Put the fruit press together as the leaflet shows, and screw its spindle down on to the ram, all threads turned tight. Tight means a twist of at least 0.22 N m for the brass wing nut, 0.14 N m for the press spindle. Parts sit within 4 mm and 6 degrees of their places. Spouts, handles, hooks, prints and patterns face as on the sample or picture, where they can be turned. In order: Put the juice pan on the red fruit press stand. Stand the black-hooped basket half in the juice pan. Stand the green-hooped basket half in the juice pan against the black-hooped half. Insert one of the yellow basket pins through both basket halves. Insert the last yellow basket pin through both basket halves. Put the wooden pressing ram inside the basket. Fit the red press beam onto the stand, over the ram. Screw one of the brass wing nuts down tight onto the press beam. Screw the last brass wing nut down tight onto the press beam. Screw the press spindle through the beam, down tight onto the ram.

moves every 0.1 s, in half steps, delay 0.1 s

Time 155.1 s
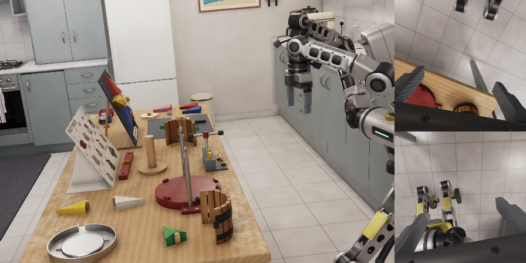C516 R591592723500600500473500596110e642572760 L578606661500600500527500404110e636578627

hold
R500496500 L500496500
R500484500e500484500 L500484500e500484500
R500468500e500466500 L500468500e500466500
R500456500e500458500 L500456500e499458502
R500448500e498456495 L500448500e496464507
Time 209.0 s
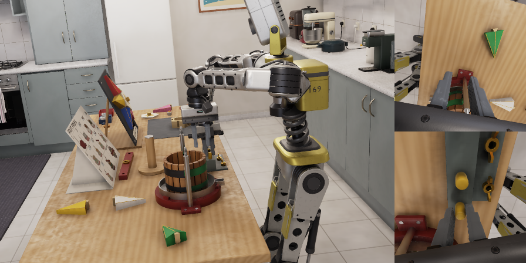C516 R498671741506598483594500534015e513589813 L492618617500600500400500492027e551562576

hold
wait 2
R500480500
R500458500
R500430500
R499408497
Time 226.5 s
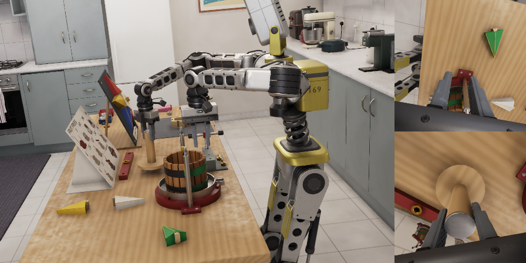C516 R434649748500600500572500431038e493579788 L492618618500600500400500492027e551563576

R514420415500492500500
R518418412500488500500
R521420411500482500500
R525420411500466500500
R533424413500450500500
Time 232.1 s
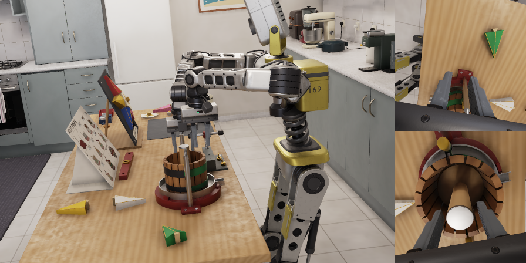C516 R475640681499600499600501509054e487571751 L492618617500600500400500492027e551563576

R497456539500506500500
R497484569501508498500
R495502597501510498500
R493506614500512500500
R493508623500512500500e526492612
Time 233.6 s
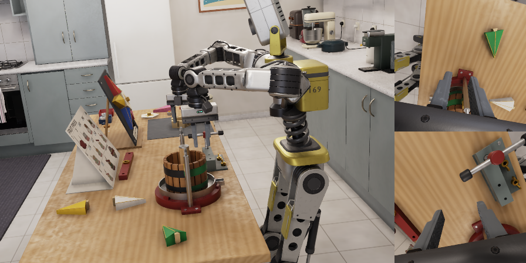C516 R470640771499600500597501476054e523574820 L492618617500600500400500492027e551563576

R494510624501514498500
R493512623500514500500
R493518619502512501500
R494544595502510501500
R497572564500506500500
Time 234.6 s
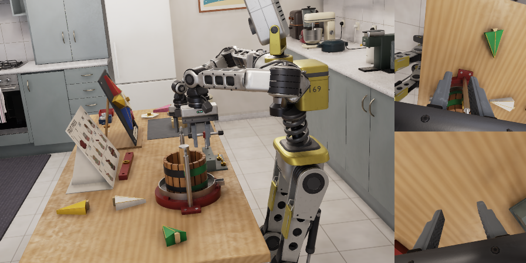C516 R469666808500600500593500463054e532582826 L492618617500600500400500492027e551563576

hold
R498500499
hold
hold
B500500507
B500500520
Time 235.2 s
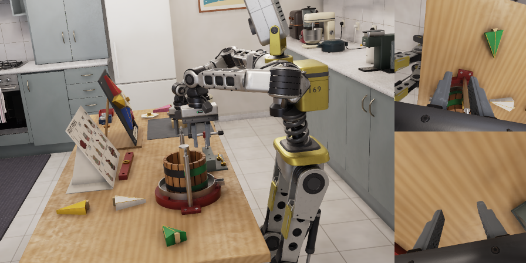C516 R468666808500600500593500463054e531582825 L492618617500600500400500492027e552563576

R499500497 B501500534
L501500498 B501500546
R499500497 L501500498 B501500557
B501500565
R501500498500498500500 B501500570
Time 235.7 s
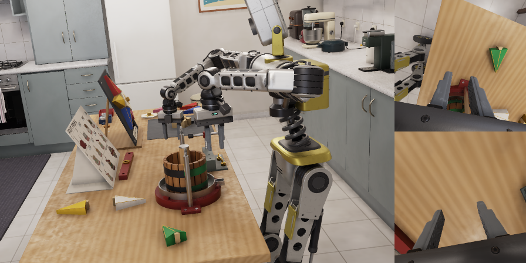C516 R452666788500600500598500479054e508582814 L507618604500600500403500475027e576564573

R498500499 L501500498 B501500572
B501500571
B502500567
B502500561
B501500553
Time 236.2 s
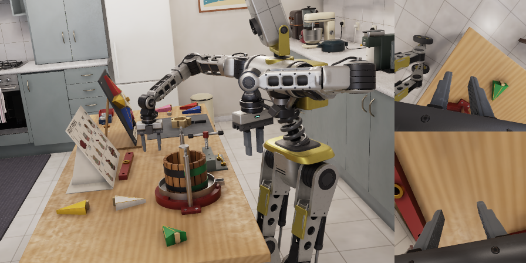C516 R434666754500600500600500504054e485582796 L533618590500600500412500452027e604564576

R501500503 L499500502 B500500542
L499500502 B500500529
R501500503 B500500515
R501500503500502500500 L497500501
L497500501
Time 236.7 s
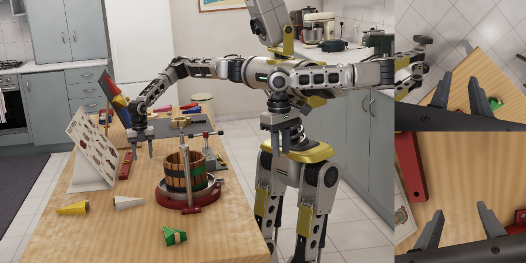C516 R428666733500600500598500518054e472582782 L549618584500600500420500440027e621564581

hold
hold
hold
R491500513500502500500
R479502530500504500500
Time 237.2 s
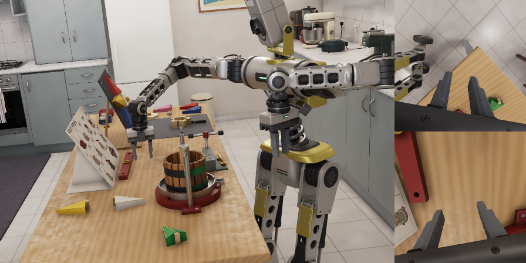C516 R427666735500600500599500517054e473582783 L549618585500600500420500440027e621563581

R464502549500506500500
R452502567500508500500
R442504582500510500500
R436504588500512500500
R438504585500510500500
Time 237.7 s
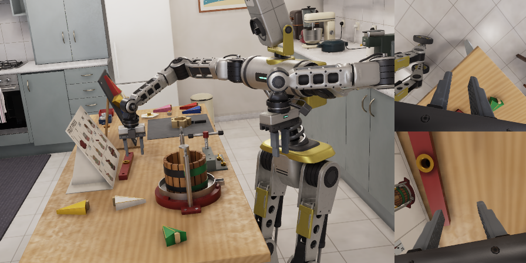C516 R415667752500600500600500510054e474583784 L549618585500600500420500440027e621563581

R444504579500510500500
R457512559500508500500
R472524539502504501500
R484530521502502501500
R494528506
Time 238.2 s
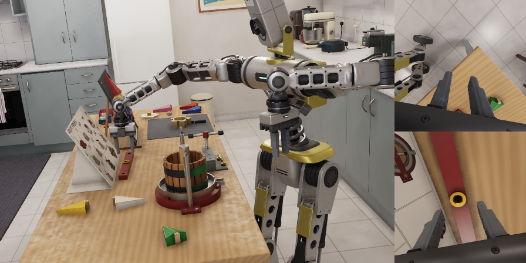C516 R403672768500600500600500503054e469588776 L549618585500600500420500440027e621563581

R500518500
hold
hold
hold
R498516499
R498534499
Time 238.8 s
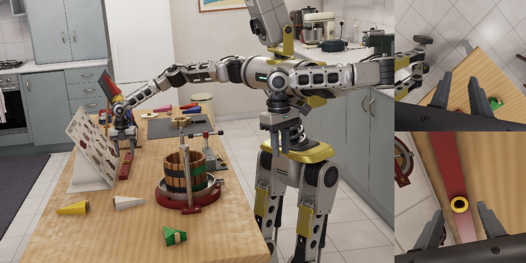C516 R403674768500600500600500503054e468590775 L549618585500600500420500440027e621563581

R498546499
R498548499
R498542499
R500532500
R500518500
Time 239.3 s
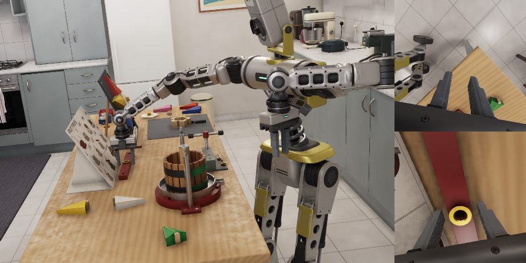C516 R403686768500600500600500503054e466598768 L549618585500600500420500440027e621563581

hold
hold
R500500500500500500460
R500500500500500500460
R500500500500500500460
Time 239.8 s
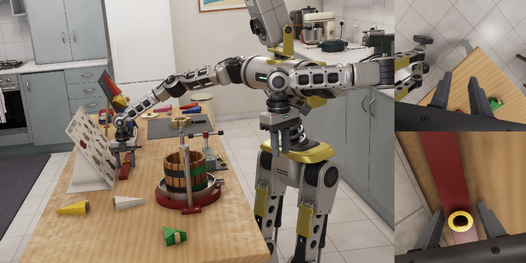C516 R403688768500600500600500503036e466598768 L549618585500600500420500440027e621563581

R500500500500500500490
R500500500500500500490
R500500500500500500490
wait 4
R500482500
R501460498e506460523
R506428494
R513402484
